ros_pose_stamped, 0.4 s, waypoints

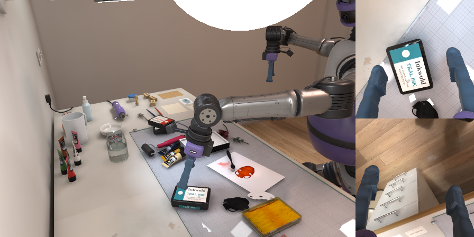R 370 -90 160, 0 0 -100, 0 100 0, 100. L 528 705 81, 30 4 -95, 15 -99 0, 90. Camera 278 1313 543, 37 -84 -40, -92 -38 -6
right_pose: {position: {x: 0.3698, y: -0.0901, z: 0.1598}, orientation: {x: 0.000, y: 1.000, z: 0.000, w: 0.000}}
right_gripper: {position: 0.1000}
left_pose: {position: {x: 0.5277, y: 0.7053, z: 0.0812}, orientation: {x: -0.986, y: -0.076, z: -0.151, w: 0.009}}
left_gripper: {position: 0.0904}

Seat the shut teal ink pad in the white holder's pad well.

right_pose: {position: {x: 0.3698, y: -0.0903, z: 0.1597}, orientation: {x: 0.000, y: 1.000, z: 0.000, w: 0.000}}
left_pose: {position: {x: 0.5154, y: 0.7226, z: 0.0722}, orientation: {x: -0.987, y: -0.085, z: -0.137, w: 0.013}}
